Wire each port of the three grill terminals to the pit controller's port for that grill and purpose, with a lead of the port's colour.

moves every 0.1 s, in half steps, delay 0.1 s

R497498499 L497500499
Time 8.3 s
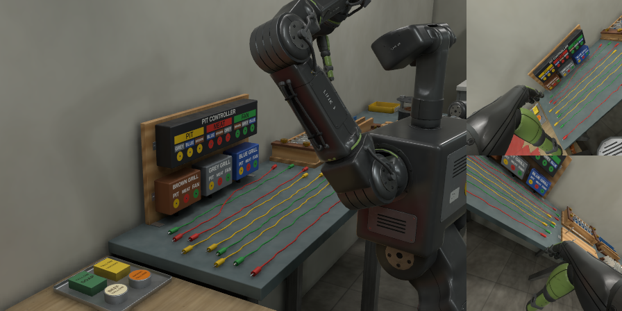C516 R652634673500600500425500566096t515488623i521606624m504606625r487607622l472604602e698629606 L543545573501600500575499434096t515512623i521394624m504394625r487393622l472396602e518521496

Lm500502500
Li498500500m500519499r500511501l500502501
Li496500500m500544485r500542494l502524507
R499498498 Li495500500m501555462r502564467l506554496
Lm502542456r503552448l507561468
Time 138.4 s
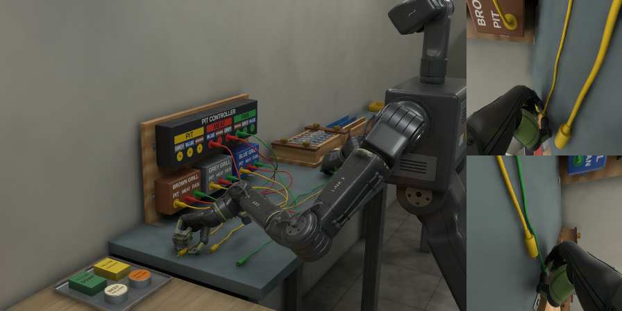C516 R596662746533571563412500547002t517534605i518560607m506543572r490540564l479539557e676607709 L466666577462571440585501447002t517466605i518440607m506456571r490460563l479461557e538627524

R501500494t501508497i501491497m500500497r500500497l501500497 L503500498t501492497m500500497r500500497l501499498
R501494494i501491496m500500497l500500498 L503492498i502509496m500500497l500500498e493492497
R502482496t501509496i501490496m500500497r500500497l500500498 L503482498t501491496i502510495m500500497r500500497l500500498
R501456497500498500500t501508496i502492496m500500497r500500497l500500498 L502458499t501492496i502509496m500500497l500500498
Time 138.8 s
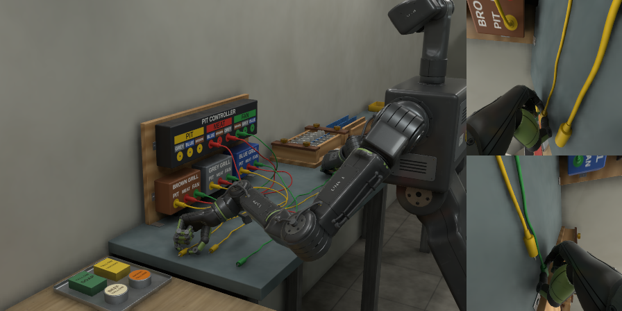C516 R596661745533571563411500547002t518534606i518559608m506543568r490540561l479539555e676607709 L466664577462571440585500447002t517466606i519441608m506456568r490460560l479461554e537626524

R496430493500494500500t501505498i501495498m500500497l500501498 L506436501500504500500t501495498i501506497m500500497r500499497l500499498
R486402485500480500500t501504498i501496498m500500497r500501497l500501498 L510408508500518500500t501496499i501505498m500500497l500499498
R475386476500466500500t500504498 L518388517500534500500m500500497
R461386461500458500500i501495498m500501498l500501499 L527386530500544500500t500495498m500499498r499499499l500499499
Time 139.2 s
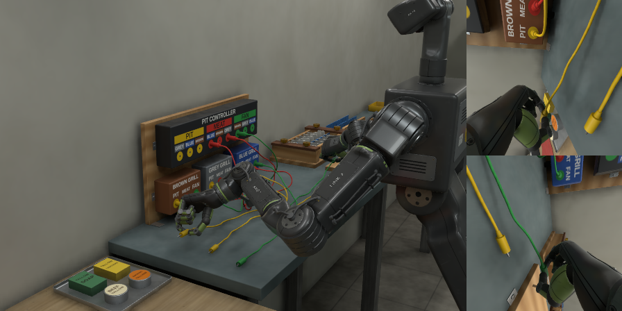C516 R592642742523571567406500533002t518534606i519559608m506543565r490541557l479540552e679595712 L467646580454571446576501436002t518466606i519441608m506456564r491459558l479460552e534620519

R445394452498454501500r499501499l500501499 L531394544500548500500t500494497i500506497r499499499
R431410445498454501500m500501499 L535406558500550500500t501493496i501507496l500499499
R420424439501454502500t501506498i501494497r499502499 L538418570498552501500t501492496i501508496r500499499e474464505
R411436436501454502500t501507497 L540432581498554501500t501491495i502509495
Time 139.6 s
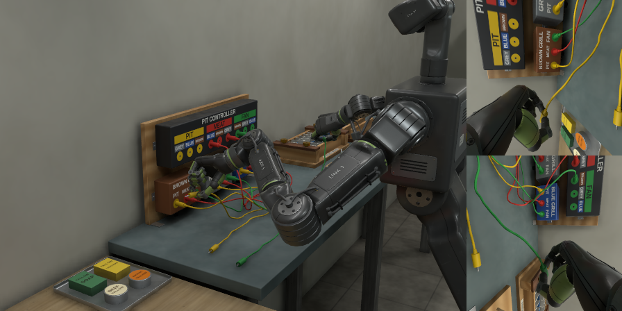C516 R577622731499571571400500498003t517534606i519559608m506545563r490542556l478541551e675593715 L474625594437570467547500412003t518466606i519441608m506455563r490458557l478458551e529612517

R407446434500454500500t501508497i501492496 L541444585499554498500t501490495i502510494r500499499
R402456433498454501500t501509496i501491495e414530510 L539456587499554498500r500499499
R401464435499454503500t501510495 L533466588500552500500
R397472440501452502500 L525476586502552499500
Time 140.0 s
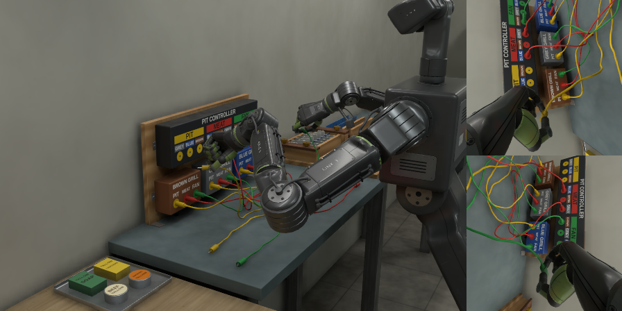C516 R554612716475571566407500464002t517534606i518559608m506545563r490543556l478541551e656600717 L482615614429570494508499400003t518466606i519442608m506455563r490457556l478458551e524608524

R393480445501450502500 L515482586502554499500
R391488456499448503500 L502490580500554500500
R393494471498448501500 L489498571500552500500
R408500490501452502500 L478504557500546500500
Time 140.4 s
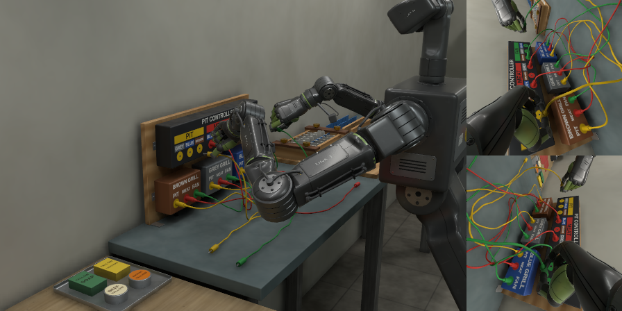C516 R532609707454571554424500435002t517534606i518559608m506545563r490543556l478541551e641602716 L483613631432570519473499404003t518466606i519442608m506455563r490457556l478458551e521606531

R428506506501460502500 L471506543500538500500
R453510516499472503500 L472506527500528500500
R474506515499480503500 L479504516503518501500
R491502508 L490502507503510501500t501492496i501508495
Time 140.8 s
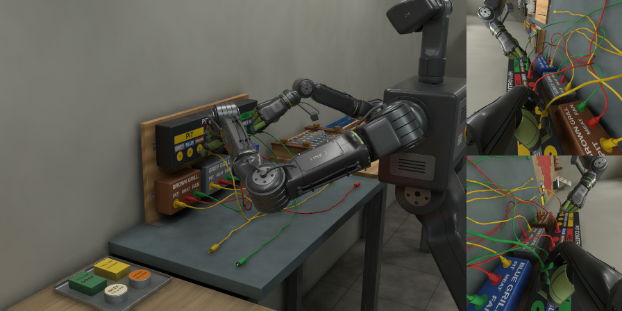C516 R516611708440571538446500416002t517534606i518559608m506545563r490543556l478541551e627601713 L477615641439571537448500414003t518466606i519442608m506455563r490457556l478458551e518604539

R499498503t501507497i502493496m500501499 Lt500495498i500505497m500500499
R502498499t501504498i501496497 Lt500496498
hold
Rt500504498
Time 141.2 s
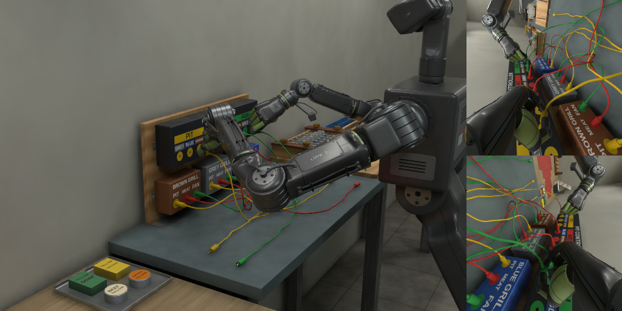C516 R516611708440570538447500415003t518534606i519559608m506546562r490543556l478541551e626601713 L476615641440570538447500415003t517466606i518442608m506455562r490457556l478458551e519604539

L502498499i501504498m500500501
L502498499
R499500506500498500500 L497500499
R495504510500496500500 L490502499500502500500
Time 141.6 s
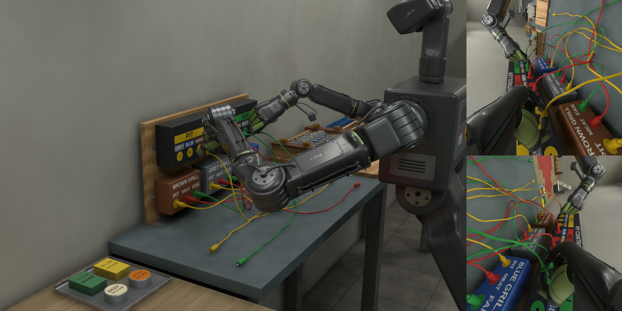C516 R516612708440570537447500415003t518534606i518559607m506546562r490543556l478541551e626601713 L476615641440570538447500415003t517466606i519441608m506455563r490457556l478458551e518604539

R491504515500496500500 L486504500500504500500
R491504513500496500500 L486504500498504501500
R494500509 L490502499
R496498505 L494500502
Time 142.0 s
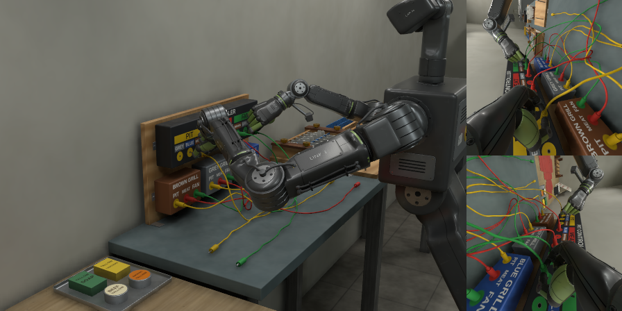C516 R513613711439571535450500413003t518534606i518559607m506546562r490543556l478541551e624601712 L473616642441570539445500417003t517466606i519441608m506455563r490457556l478458551e518604541

R498498504 L497498502
R497498502 L498496504
R497496502 L497494502
R497496502 L497494502
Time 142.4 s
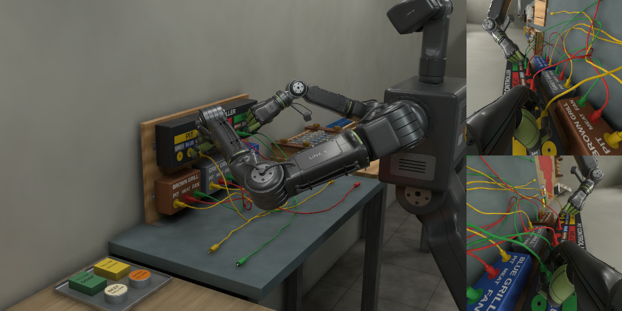C516 R512613712439571535450500413003t518534606i518559607m506546562r490543556l478541551e623601712 L472616642441570539445500417003t517466606i519441608m506455563r490457556l478458551e518603542

hold
R498498501i501495498 Lt501495498i501505497
Rt500505498i501494498 Lt501494498i501506497
Rt500507497i501493497 Lt501492497i501507496
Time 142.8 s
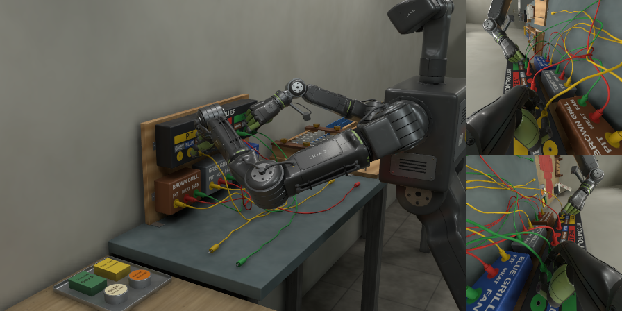C516 R512613712439571535450500413003t518534606i519559607m506546562r490543556l478541551e622600712 L471616643441570539445500417003t518466606i519442608m506455563r490457556l478458551e518603542

Ri501492496 Li501508496
Rt501511495i502489494m500499501 Lt501488494i502511493
R499498503t502518489i504483489m500499502r500500501l500500501 L497498499t501481489i503518489m500500501r500500501l500500501
Rt503523485i505479485m500499501 Lt502479487i503519487
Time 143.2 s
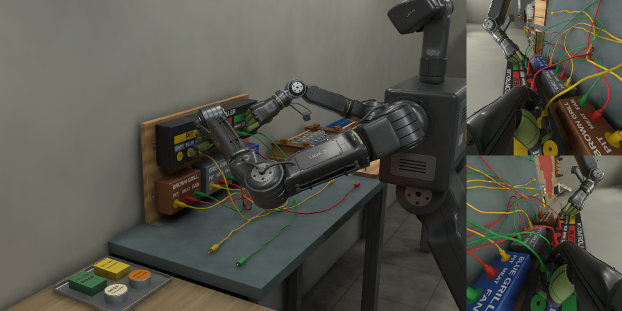C516 R512613712439571535450500413003t518534606i518559607m506545563r490543556l478542551e622600712 L471616642441570539445500416003t518466606i520442608m506455563r490457556l478458551e518603542

R498496504 L497498502t502478486i503520485m500500499
R494498506t503524485i505478485r500500499l501500499 L492498505t503477485i504522484m500500499r500500499
R493498507m500501499 L490498507l500500499
R494498509 L491498504
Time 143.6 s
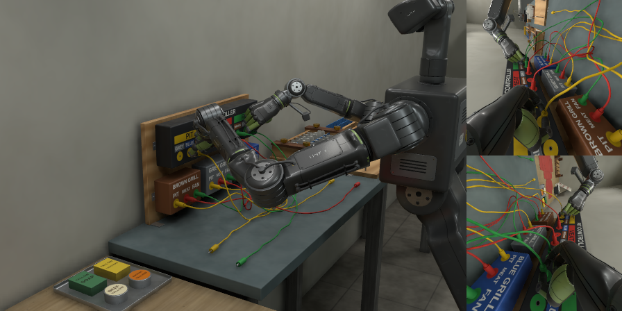C516 R511612712439571535450500413002t519534606i518559607m506544563r490543557l478542551e622600712 L470616643441570539445500417003t518466606i519442608m506455563r490457556l478458552e518603543

R492498510 L488498503
R489498509 L484498505
hold
R494500509
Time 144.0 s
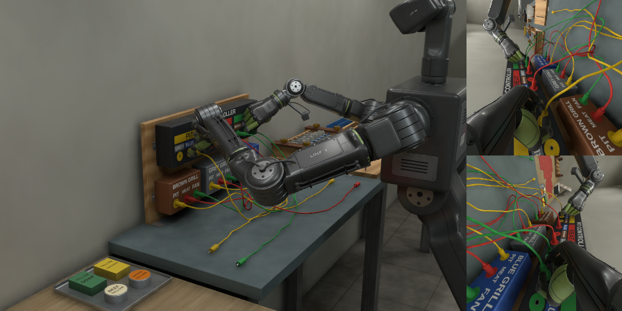C516 R511612713438571535450500413003t519534607i519559607m506545563r490543556l478541551e620600711 L469616644441571539444500417003t519466607i519442607m506455563r490457556l478458551e517602545

hold
hold
R500500504t500513493i502488494 L496500498t500487493i502512494
R506500501t500500499i500499500 L501500497t501500500i500501500
Rt500498500i500502500 Lt500502500i500498500
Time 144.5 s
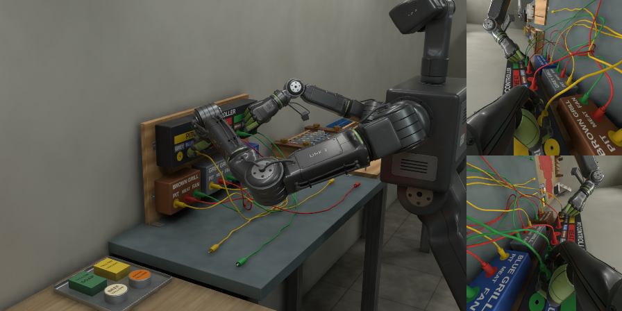C516 R511612713438570535450500413003t519534607i518559607m506545563r490543556l478541551e621600711 L469616644441570539445500417003t519466607i518442607m506455563r490457556l478458551e517603545

R506498498t501497500i500503500 L501498494t500503500i500497500
R513498494502502503500 L511500491501498502500
R522500486503502505500t500499500 L518500488502496503500
R527500480506504506500m500499502r500499501l500499501 L523500488504496502500
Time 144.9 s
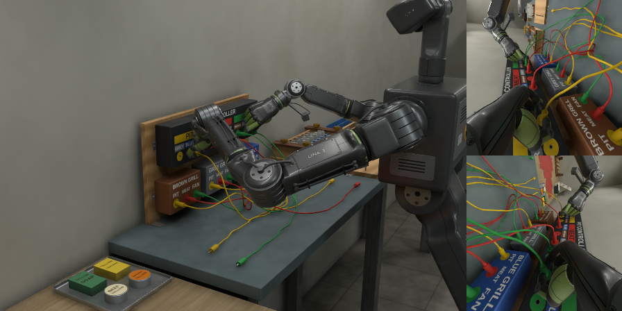C516 R512613713438569537449500414007t520532607i518562608m506545563r490543556l478541551e624601712 L470616643440570539446500416007t519469607i518439608m506455563r490457556l478458551e518604542

R526498481504504507500r500499502 L523500488504496502500i500499500m500501502r500501502l500501501
R516498487t499500500m500499505r500500504l500499503 Lt499500500m500501506r500501504l501501504
R505498497501500502500m500499507r500499503 L503498498r500502508l501502506
Rt499500500m500499507r500499506l501499506 Lm500500506r500501506l500500504
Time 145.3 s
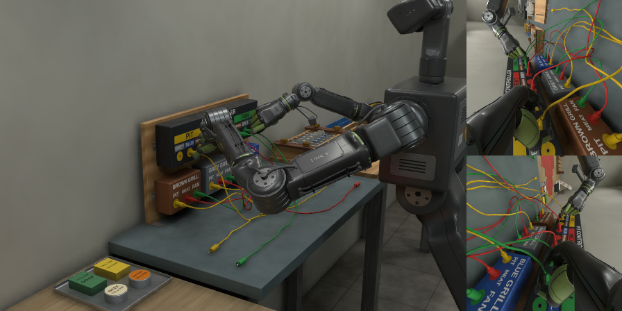C516 R516612710436566540447500415006t519532607i518562608m506544566r490542559l478540553e629603713 L473616641438568539448500415007t519469607i518438608m506456567r490459558l478459553e519605539

Rt499500500m500500506 L502498499m500500506l500500502
Rt499505500i500495500m500500504r500499506l501499505 Lt499495499i500505500m500500505r500500504l501501504
R501500497 L502498499
R500502500r500500502 L500498500t499495500
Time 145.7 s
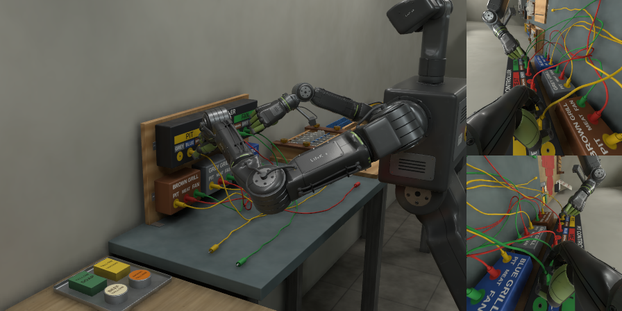C516 R516613710436566540447500415003t518534607i518560608m506543574r490540565l479539559e629603713 L473617641438568539448500415004t518467606i518440608m506456573r490460565l479461558e519605539

Rt500502500i501495500 Li501505500m500500501
R500498500i501495500 L500498500i501505500
R497496499t500501500i501495500 L499498503t500499500
R496494500t500499499i500499499 L498496504t500501499i500501499
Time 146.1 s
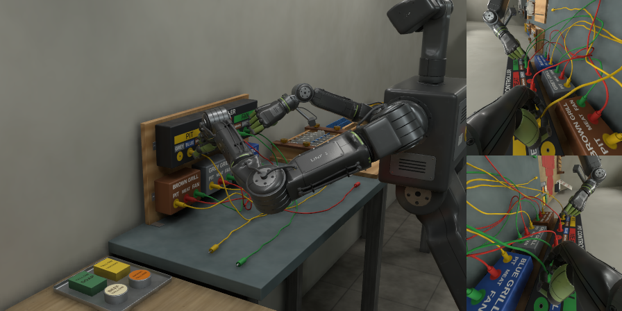C516 R515613710436566540447500415000t518537607i519555608m506543574r490540566l479539559e628603713 L473617641438568539448501415000t517464607i519445608m506456574r490460567l479461560e519605539

R495494503t500503498i500496498m500500499r500500498l500500499 L493496504t500498498i500504498m500500498r500500498l500500499
R493496507t501507496i501494496m500500497r500500497l500500497 L489496505t501494497i501506497m500500497r500500497l500500497
R491498508t500508496i501492496l501500497 L487496506t500492497i501508496m500500497l501500497
R488498510m500500497r500500497 L483498506t500493497m500500497r500500497
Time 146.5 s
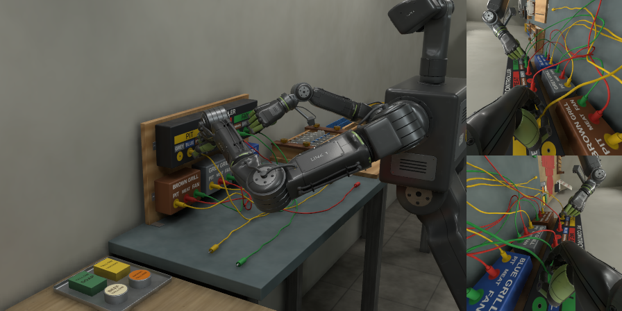C516 R515613710436566540448501415000t518537605i519554607m506543573r490540565l479539558e627603713 L472616642438568539447501415000t518464605i519446607m506456573r490460565l479461559e519605541

R486498511m500500497r500500497l501501497 L479498509m500500497r500500497l501499497
R484498515t500507498m500500497 L475498509m500500497
R480498517m500500497r500500497 L475496509m500500497r500500497
R477498520m500500497r500500497l500500498 Lm500500497r500500497l500500498
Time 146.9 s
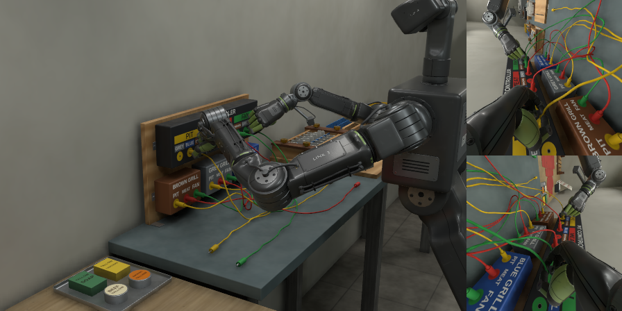C516 R514613710436566539448500415000t518538604i519553607m506543569r490540561l479540555e625603712 L472617642439569539447500415000t519464604i519447606m507456569r491460561l480460555e518605543

hold
Rm500500497r500501497l500500498 Lm500500497r499499497l500500498
hold
hold
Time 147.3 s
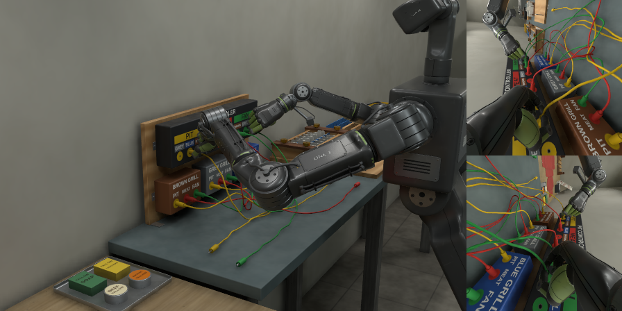C516 R514613710436566539448501414000t519537604i519553606m506544565r490541558l479540552e625603712 L472617643438569539447500415000t519464604i519447606m507456565r490459558l479460552e518605543

Rm500501498r500501499l500501499 Lm500499498r500499499l500499499
R486494516t500505499i501495498m500501499r500501500l500501500 L482496505t500494499i501505498m500499499l500499500
R498494508t499501500i500501500m500500502r500499502l500500502 L493496497t499499500i500499500m500500502r500500503l500500502
R510494501t499495502i499508501m500499507r500499506l500499505 L506496491t499504501i499492501m500501507r500501504l501501506
R521494491t499493503i499510502m500499509l500499507 L516498485t499506502i499490501m500502508r500501508l500501505
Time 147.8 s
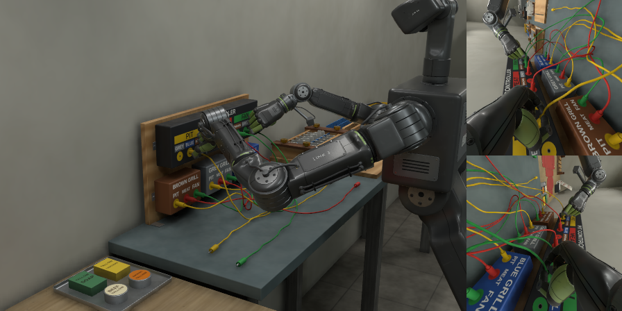C516 R514613711436566540448501415000t519537604i519554606m506544565r490541558l479540553e627603713 L472617642438568539447500415000t518464605i519446606m507456565r490459559l479460553e519605541

R531488482500506500500t499492503i498510502m500500508l500499506 L527490480500494500500t499507502i498490501m500501508
R541476476499516498500t499496501i499505501r500500502 L535476477500484500500t499503501i499496501l500500502
R558468472497530499500r500500502 L542470468500470500500t500501500r500500502l500500502
R580472472497542499500i500499499 L542474458500458500500
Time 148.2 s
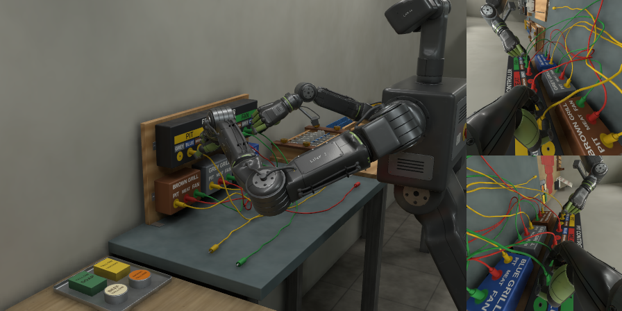C516 R521610708440566545440501420009t517530607i518564608m506543574r490540563l478539559e634602715 L477614638435568533455500411009t517470606i518436608m507457574r490460565l478460558e520605535

R598488479497548499500i500499500r500500502 L537486447502450499500
R610504486497550499500 L531502437501448497500
R614520493497550499500 L523518433501448497500l501501501
R615532497497548499500 L515530428502446499500
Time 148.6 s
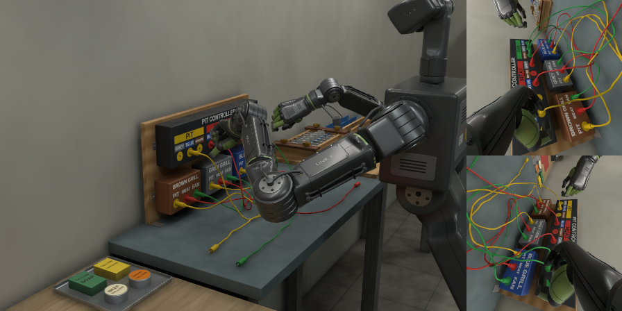C516 R544609705460567563416499447009t517530607i518564608m506544574r490540565l478539560e650603716 L484613625428569508490501400008t518470606i518436608m507457574r490460566l478460559e523608528

R613540501496544498500 L511542424502446499500
R610546505498542497500 L507554419501446497500
R602556515498544497500 L504562421501446497500
R592570531496550498500 L499568425501448497500
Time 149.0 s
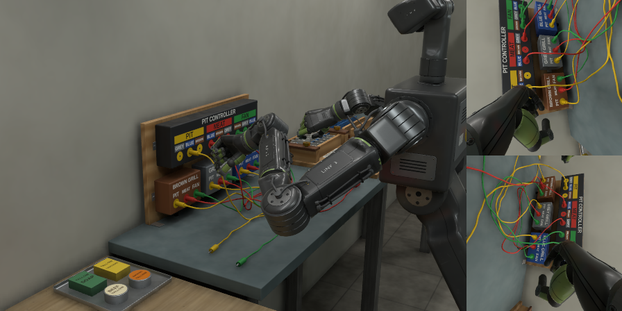C516 R569619706482568571403498477009t517530607i518564608m506544574r490540565l478539560e667602714 L486623607431570479530502405008t518470606i518436608m507457574r490460566l479461560e529614522

R584578538496552498500 L497572428499448498500
R584578531498552497500 L494576432499446498500
R587578517498550497500 L494576442501446497500
R590578504498550497500 L495578451501448497500
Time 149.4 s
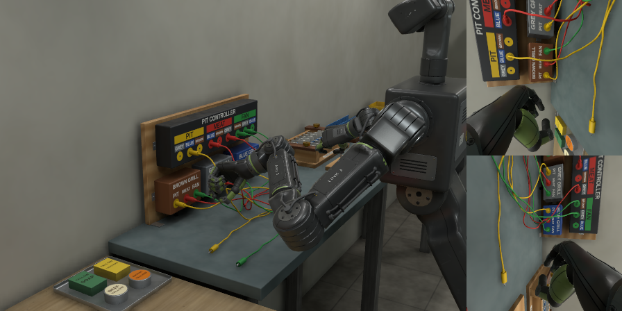C516 R588635713510570571401498515009t517530607i518564608m506544574r490540565l478539560e676604710 L486639591446570454565501424008t518470606i518436608m507457574r490460566l479461560e535622521

R586570492499546498500e517524482 L495572463500452500500
R575560483499538498500e511526481 L495562477500458500500
R550546485498530497500 L497546488499468498500
R523534492499522498500 L498532494499478498500
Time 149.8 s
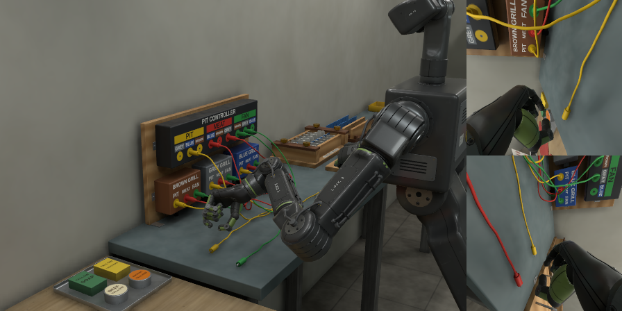C516 R606650711531571564411499545009t517530607i518564608m506544574r490540565l478539560e680609706 L485654583465571439587501450008t518470606i518436608m507457574r490460566l479461560e539629527

R508520497499514498500 L499518498500486500500
hold
R501500497
hold
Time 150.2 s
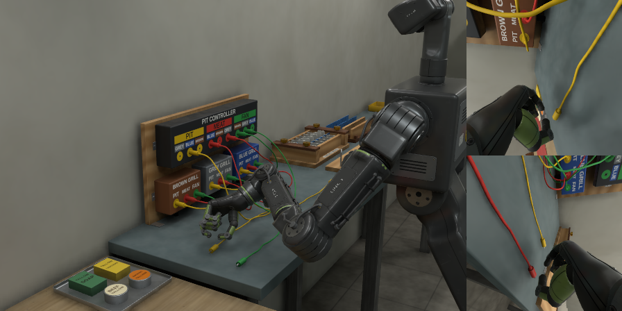C516 R608654711537571560415500552009t517530607i518564608m506544574r490540565l478539560e679613704 L485657583470571436591501458008t518470606i518436608m507457574r490460566l479461560e539630530

hold
R507514507 L500516496500504500500
R513530513 L498534494e505500485
R511534510500498500500 L498536494500504500500
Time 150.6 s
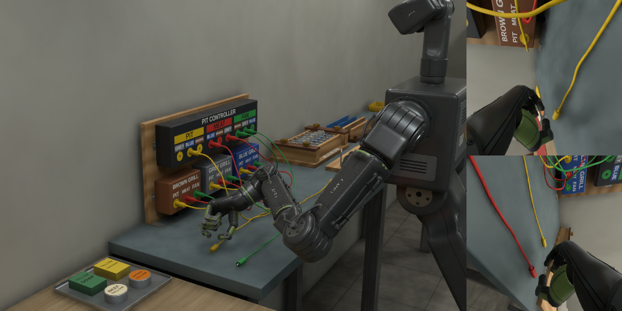C516 R609656712537571560415500552009t517530607i518564608m506544574r490540565l478539560e680611704 L485660582469571436590500457008t518470606i518436608m507457574r490460566l479461560e540630528

R504530502 L501530497500502500500
R502524499 L502522499
R502514499 L502514499
R501506497
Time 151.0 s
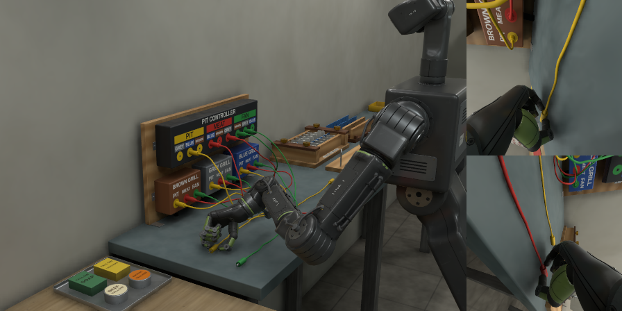C516 R610663713537571560414500552009t517530607i518564608m506544574r490540565l478539560e681612703 L485666582468571437590501456008t517470606i518437608m507457574r490460566l479461560e541631528

L501506497
Rt501501500
Lt501500501
R501502497t501505500i501495500 Lt501496501i501505500
L501504497
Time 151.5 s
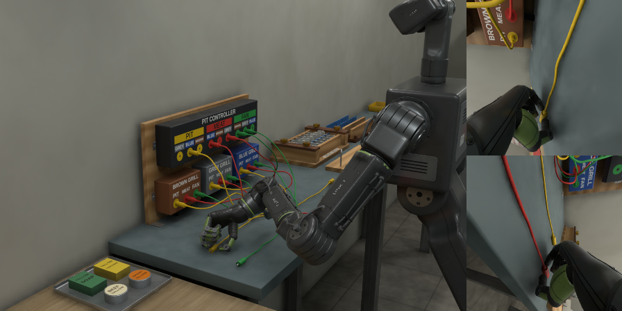C516 R610663713536571561414499552008t517530607i518564608m506544574r490540565l478539560e681612703 L485666582468571437590501456008t517469606i518436608m507457574r490460566l479461560e541631528

R500500500i501495500
Ri500495500 Lt501497500i501505500
Rt500499499i500498499 L503504498t501502500i500501500
Rt501502497i501495497m500500498r500500498l501500498 Lt501499498i501504498m500499499r500500499l500499499
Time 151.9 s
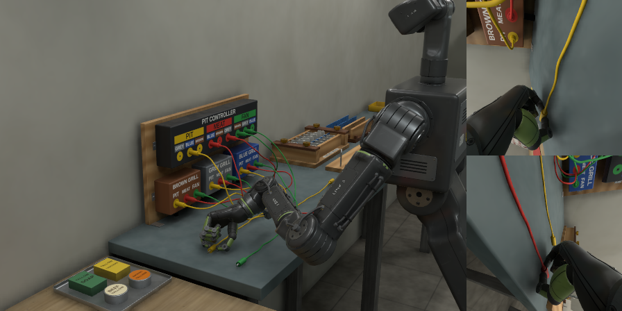C516 R609663713536571560414499552003t517534607i518560608m506544574r490540565l478539560e681612704 L485665582468571437590501456003t517466606i518440608m507457574r490460566l479461560e541631528

Rt501506496i502493496m500500497r500500497 Lt501495497i501507496m500500497r500500497l500500497
Rt501508496i501493496m500500497l501500497 Lt501492497i501508496l501500497
Rt500509497i501492497m500500497r500500497 Lt501493497m500500497r500500497l501500497
R501498497i501491496m500500497r500500497l501500497 L503502498t501492497i501509497m500500497r500500497l501499497
